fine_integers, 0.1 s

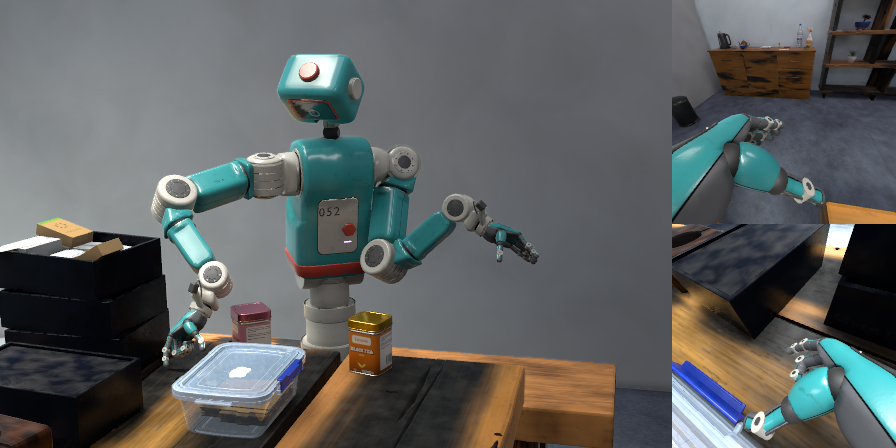R 366 -378 72, 78 -5 -62, -38 -83 -42, 47, tips 10 -8 80, 10 70 80, 4 29 49, -6 26 44, -14 25 39. L 355 293 197, 77 -3 -63, -2 -100 1, 63, tips 10 8 81, 14 -69 82, 3 -70 83, -8 -70 80, -19 -69 68. Camera 2145 -579 706, -94 26 -22, 27 96 -2
36551,-37843,7238,-25253,8106,-12392,4742,990,-802,7960,992,6970,8015,389,2889,4866,-626,2634,4392,-1441,2535,3894,35514,29322,19679,28201,-240,13358,6340,993,759,8134,1393,-6944,8210,263,-6975,8270,-830,-7024,8021,-1858,-6865,6761

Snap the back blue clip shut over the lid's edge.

36796,-37641,5228,-25250,8113,-12391,4708,987,-820,7960,985,6987,7987,391,2890,4874,-626,2637,4402,-1431,2531,3890,35513,29330,19680,28193,-234,13356,6340,993,756,8135,1393,-6941,8211,263,-6972,8271,-831,-7024,8021,-1858,-6864,6762
